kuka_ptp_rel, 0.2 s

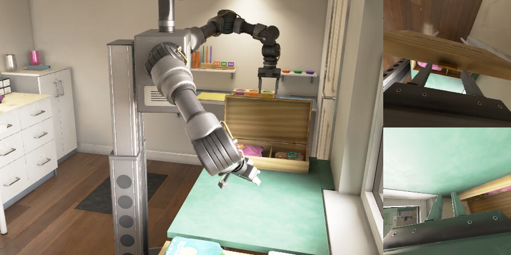R joints 45 55 -107 127 14 -39 52, 387 -165 116, 52 53 -67, -71 70 0, 22. L joints 119 53 -131 92 -69 23 24, 514 450 320, -3 -13 -99, 98 -21 0, 70. Torso joints 802. Base. Camera 209 -1473 742, -4 95 -31, 100 4 1

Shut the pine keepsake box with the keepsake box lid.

R: PTP_REL {A1 -0.95, A2 2.23, A3 -0.49, A4 0.39, A5 1.48, A6 1.77, A7 -1.46}
L: PTP_REL {A1 -0.82, A2 0.36, A3 0.66, A4 -0.10, A5 0.12, A6 -0.40, A7 -0.19}
